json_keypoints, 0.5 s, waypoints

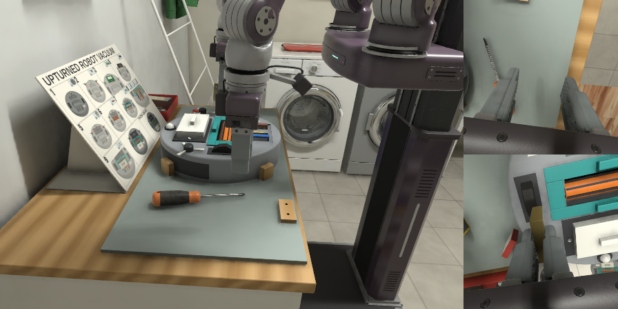R 440 -19 174, 7 4 -100, 3 100 4, 13. L 381 432 172, 1 0 -100, 10 99 0, 52. Base. Camera 389 937 436, 2 -89 -46, -100 -4 3
{"right": {"points": [432.1, -23.5, 293.6, 439.7, -35.3, 173.3, 440.5, -2.5, 174.6]}, "left": {"points": [380.6, 432.3, 291.6, 385.0, 467.7, 171.5, 377.8, 396.3, 171.7]}, "base": [0.0, 0.0, 0.000]}

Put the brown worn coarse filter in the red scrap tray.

{"right": {"points": [550.8, -167.6, 285.2, 577.8, -176.1, 168.2, 578.8, -156.1, 168.6]}, "left": {"points": [380.4, 431.9, 291.8, 384.9, 467.5, 171.8, 377.7, 396.1, 171.8]}, "base": [0.0, -0.1, 0.000]}
